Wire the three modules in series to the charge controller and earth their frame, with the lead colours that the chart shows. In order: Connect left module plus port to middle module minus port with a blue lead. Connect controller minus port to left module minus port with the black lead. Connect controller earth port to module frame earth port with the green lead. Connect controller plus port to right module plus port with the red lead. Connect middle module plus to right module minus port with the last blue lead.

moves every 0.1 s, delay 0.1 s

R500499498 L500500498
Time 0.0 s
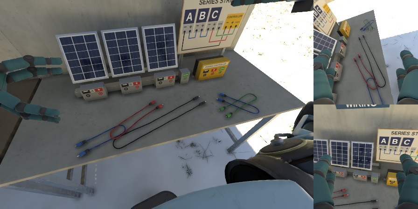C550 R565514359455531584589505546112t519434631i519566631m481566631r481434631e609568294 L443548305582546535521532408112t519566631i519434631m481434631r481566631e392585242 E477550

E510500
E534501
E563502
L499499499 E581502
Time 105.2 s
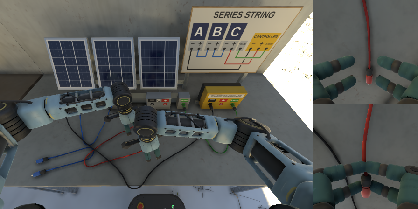C550 R493630300500600501464499593000t519496606i519505606m481512608r481488607e569587293 L470633329500600500459500591030t519523609i519477609m481477609r481523609e404567292 E500551

hold
L508499505500499500500
L515499511
L520499514500498500500
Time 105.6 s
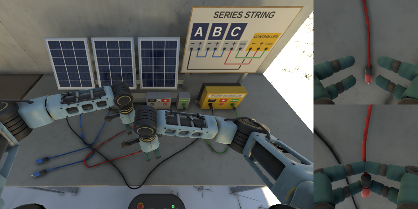C550 R493630300500600500465500594000t519495606i519505606m481512608r481488607e569587293 L472633330500600500459500591030t519523609i519477609m481477609r481523609e405567292 E500551

L519499513
L513499508
hold
hold
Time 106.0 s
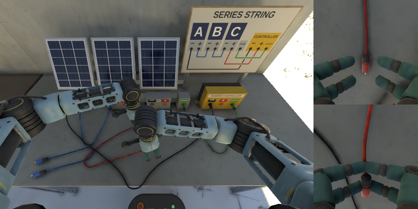C551 R493630300500600500465500594000t519495607i519505605m481512608r481488607e568587293 L477633334500600500458500591030t519523609i519477609m481477609r481523609e411567296 E500551

hold
hold
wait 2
L500505499t500498499i500503499m500502499r500497499
L500511499t500495497i500508496m500508496r500492496
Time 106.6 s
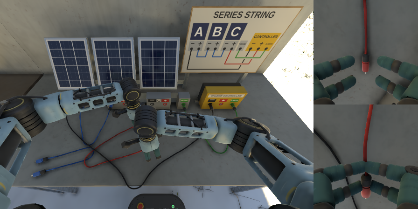C551 R493630300500600500465500594000t519495606i519505606m481512608r481488607e569587293 L477633334500600500458500591030t519523609i519477609m481477609r481523609e412567296 E500551

L499515499500501500500t500497499i500504498m500504499r500496498
L499516498t500494498i500508496m500509496r500491496
L499516498500501500500t500501502i500497502m500497502r500503502
L499516498
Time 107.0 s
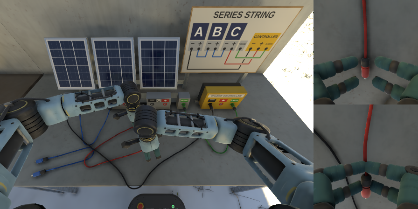C551 R493630300500600500465500594000t519495606i519505606m481512608r481488607e569587293 L477638334500600500458500591020t519519607i519483606m481483607r481517607e412569296 E500551

L499516499
L500515499500501500500e503503500
L500510499m500499501
hold
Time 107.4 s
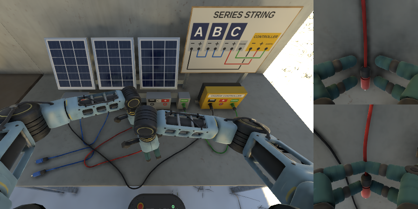C550 R493630300500600500465500594000t519495606i519505606m481512608r481488607e569587293 L476644334500600499459500591025t519521609i519479609m481479608r481521609e413572295 E500551

hold
Lt500496501i500504501m500504501r500496501
hold
Lt500495500i500505500m500505500r500496500
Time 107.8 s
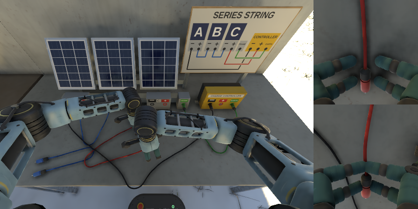C550 R493630300500600500465500594000t519495606i519505606m481512608r481488607e569587293 L476645334500600500459500591024t519520609i519480609m481480609r481520609e413572296 E500551

Lt500495500i500505500m500505500r500495500
Lt500495500i500505500m500505500r500495500
Lt500495501i500505501m500504501
Lt500496501i500504501m500499501r500501501
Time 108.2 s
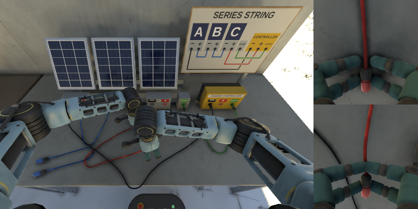C550 R493630300500600500465500594000t519495606i519505606m481512608r481488607e569587293 L476645334500600500459500591011t519513609i519486608m481486608r481515608e413572296 E500551

Lt500495500i500505500
Lt500495500i500505500
Lt500495500i500505500
Lt500499500i500501500m500501500r500499500
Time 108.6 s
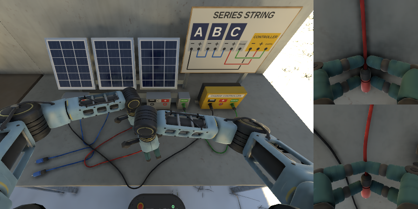C550 R493630300500600500465500594000t519495606i519505606m481512608r481488607e569587293 L476645334500600500459500591001t519508609i519490609m481485609r481515609e413572296 E500551

Lt500493494i500512491m500513492r500487492
Lt500486486i500521479m500522480r500478480
Lt500482481i500525470m500525472r500475472
L500499498
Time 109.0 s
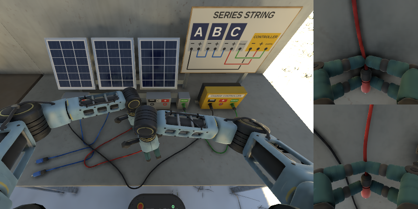C550 R493630300500600500465500594000t519495606i519505606m481512608r481488607e569587293 L476645334500600500459500591000t519506608i519492608m481488608r481513608e413572296 E500551

L500489498t500484484i500524473m500523474r500476474
L500477499t500486486i500522475
L500470499
L501471499
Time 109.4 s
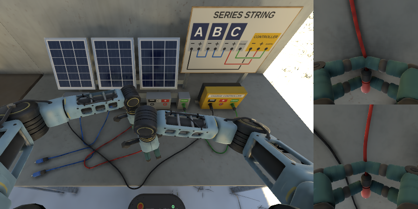C551 R493630300500600500465500594000t519496606i519505606m481512608r481488607e569587293 L476640334500600500459500591000t519504606i519494606m481488607r481513607e412570295 E500551

L501480499
L501490499
hold
hold
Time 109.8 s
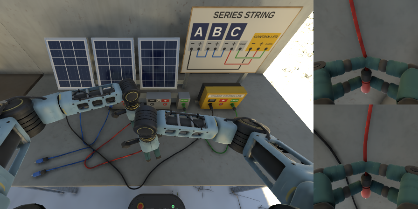C550 R493630300500600500465500594000t519496606i519505606m481512608r481488607e569587293 L476634334500600500459500591000t519504606i519494606m481488607r481513607e411567296 E500551

hold
R510499502 L507498499i500521476
R522498506 L515496499
R538497511 L526493499
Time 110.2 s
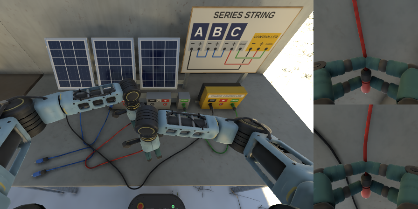C550 R495630300500600500465500594000t519496606i519505606m481512608r481488607e570587293 L478634334500600499459500591000t519504606i519495606m481488607r481513607e412567296 E500551

R551495515500499500500 L535491499
R561492519500498500500 L541487499501499500500
R566488521501496500500 L542483500501496499500
R565479521501492499500 L536474500501491499500e528490511
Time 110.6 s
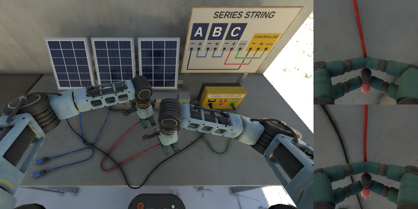C551 R510629305499600500464500593000t519496606i519505606m481512608r481488607e585585290 L488631334500600500459500591000t519504606i519495606m481488607r481513607e420568300 E500551

R561468520502486499500 L528465500502486499500
R555458519502481499500 L518455500503482498500
R551452518503477499500 L512450500503478497500
R551452518503474498500 L509451500502475497500
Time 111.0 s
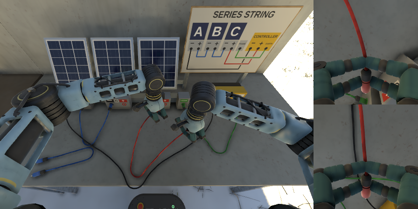C551 R535616314499600503447497585000t519496606i519505606m481512608r481488607e603575283 L499617334501600502443499582000t519504606i519495606m481488607r481513607e428563303 E500551

R553457519503471498500 L510455501502473497500
R558471522502468497500 L512470501501470498500
R562487525501466497500 L514487501500468498500
R561509525500466497500 L515509501499467499500e517503502
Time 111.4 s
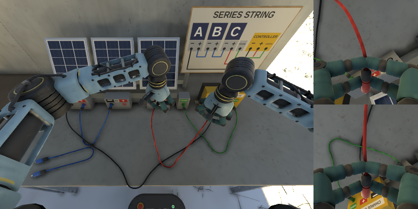C550 R555603321499600506420496560000t519496606i519505606m481512608r481488607e615565275 L504603335503600505418500557000t519504606i519495606m481488607r481513607e430557304 E500551

R557528524499468498500 L515528501498469499500e518510501
R551542522499470498500 L513542501497472500500
R545548521499473498500 L512548501497475500500
R538547518499477498500 L510546501498479501500
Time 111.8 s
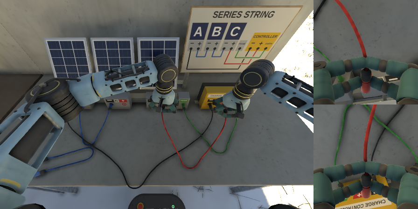C550 R576613330499600504403498524000t519496606i519505606m481512608r481488607e620562266 L509613336502600503403501522000t519504606i519495606m481488607r481513607e436560305 E500551

R531543516499481498500 L508541502498482500500
R523537517500486498500 L506536506499487500500
R516533519500490498500e491509513 L504532511500490500500
R508528520500494499500 L502527516
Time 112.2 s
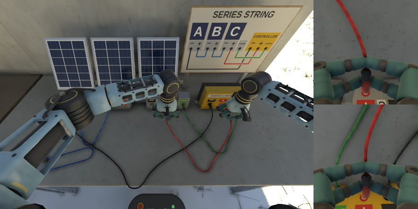C551 R586627336499600502400499503000t519496606i519505606m481512608r481488607e619566265 L512627337500600501400500502000t519504606i519495606m481488607r481513607e443568303 E500551

R502523520 L499522518
R499514513 L498513513
R498507506
R498501500 L499500500
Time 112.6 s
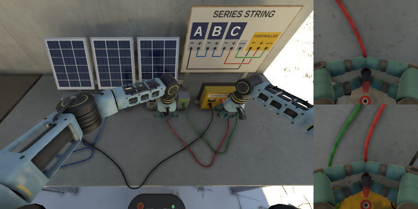C551 R589635343499600502400499498000t519496606i519505606m481512608r481488607e615568270 L513635343500600500400500497000t519504606i519495606m481488607r481513607e448570302 E500551

hold
L499499498500500500500
hold
hold
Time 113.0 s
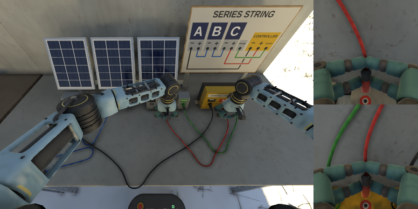C550 R589636343500600502400500498000t519496606i519505606m481512608r481488607e615569271 L513635343500600501400500498000t519504606i519495606m481488607r481513607e448571302 E500551

R498499499 L498499499
R497499499 L497499499
hold
hold
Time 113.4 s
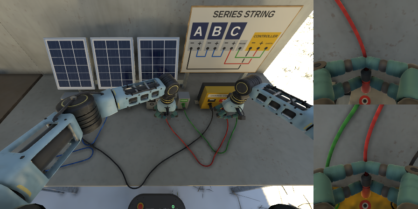C551 R588636343500600502400500498000t519496606i519505606m481512608r481488607e615569271 L512635343500600501400500498000t519504606i519495606m481488607r481513607e448571302 E500551

hold
R499498506 L499499506
R500498512499499500500 L499499512500501500500
R500498514 L499499514m500524474
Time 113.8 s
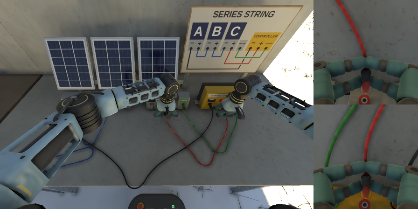C551 R588636344500600502400500498000t519496606i519505606m481512608r481488607e615569272 L512635344500600501400500498000t519504606i519495606m481488607r481513607e448570302 E500551

R500498513 L499499512
R500498511500500499500 L499499510
R499498509 L499499508
R499498508 L499499508500500500500
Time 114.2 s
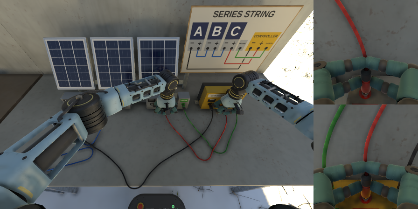C551 R588635349500600501400500497000t519496606i519505606m481512608r481488607e611570276 L512635349500600500400500498000t519504606i519495606m481488607r481513607e452569301 E500551

R499498510 L498499509
R499499512500500500500 L498499511
R499499513 L498500512
R499499511 L498500511
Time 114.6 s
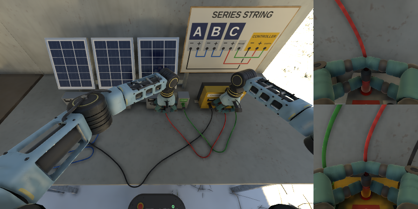C550 R589635353500600500400500497000t519496606i519505606m481512608r481488607e609571280 L512635353500600500400500499000t519504606i519495606m481488607r481513607e456569303 E500551

hold
hold
hold
R499498504 L499500504
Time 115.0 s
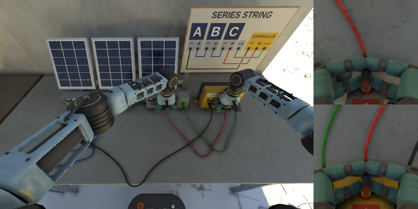C550 R589636354500600501400500497000t519496606i519505606m481513608r481488607e608571282 L513635355500600500400500499000t519504606i519495606m481489608r481513608e458569303 E500551

R499498500 L499500500
R499498498500500500500 L499499498
R499498497 L499499496
hold
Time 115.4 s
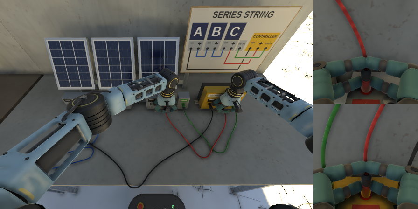C550 R589636352500600501400500497000t519496606i519505606m481512608r481488607e609570279 L513635353500600501400500498000t519504606i519495606m481489608r481513608e456569302 E500551

hold
hold
hold
hold
R499498499 L499499498
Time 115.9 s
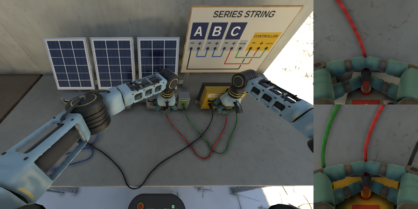C551 R589635351500600501400500497000t519496606i519505606m481512608r481488607e610570277 L513635351500600500400500498000t519504606i519495606m481489608r481513608e455569301 E500551

R499498500t500514486i500480477m500476473r500523475 L499499499i500520478m500523474
Rt500508492i500486486m500481482r500518483 L499499500t500492491i500514486m500518482r500481482
R499498500t500494499i500503498m500496495r500503496 Lt500506499i500497498m500503495r500496495
Rt500483503i500516503m500509501r500490502 Lt500517503i500483503m500490501r500509501
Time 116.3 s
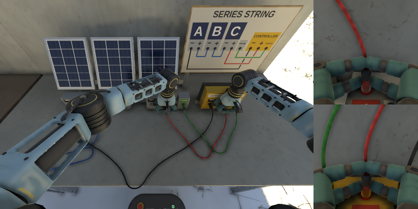C551 R589635351500600501400500497000t519495607i519505606m481513608r481488607e610570277 L513635352500600500400500498000t519505606i519495606m481488608r481513608e455569301 E500551

Rt500483502i500518503m500511501r500489501 Lt500518503i500481503m500488501r500510501
R499499500i500519504m500511501r500489502 Lt500514503i500482504m500488502r500511502
Ri500508502m500506501r500494501 Lt500505501i500492502m500494501r500505501
Rt500499500m500502500r500498500 L498499498i500498501m500498501
